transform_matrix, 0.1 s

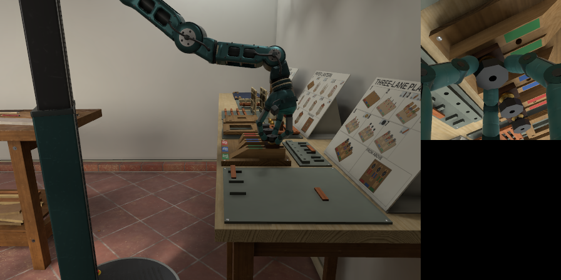R 513 -295 80, -5 25 -97, -21 94 26, 32, tips 0 -24 152, 22 13 152, -21 12 152. Base. Camera -26 -1055 321, 38 89 -26, 92 -39 -1
matrix: -0.977 -0.207 -0.050 0.513 -0.213 0.943 0.254 -0.295 -0.005 0.259 -0.966 0.080; gripper: 0.032; thumb: 0.000 -0.024 0.152; index: 0.022 0.013 0.152; middle: -0.021 0.012 0.152
base: 0.000 0.000 0.000

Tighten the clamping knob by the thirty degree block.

matrix: -0.965 0.254 0.065 0.513 0.263 0.931 0.252 -0.294 0.003 0.261 -0.965 0.080; gripper: 0.017; thumb: 0.000 -0.013 0.148; index: 0.007 0.005 0.145; middle: -0.006 0.004 0.145
